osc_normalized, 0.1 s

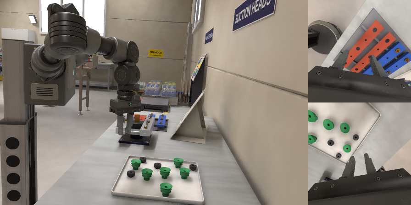R 389 -449 167, 0 0 -100, -84 -55 0, 27. L 467 363 135, -1 0 -100, 97 22 -1, 62. Base. Camera 328 -1397 450, 17 97 -18, 98 -16 7

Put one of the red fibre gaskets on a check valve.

[0.000, 0.000, 0.000, 0.000, 0.000, 0.000, 0.51, 0.002, -0.031, -0.106, 0.003, 0.002, -0.166, -0.12, 0.000, 0.000, 0.000]
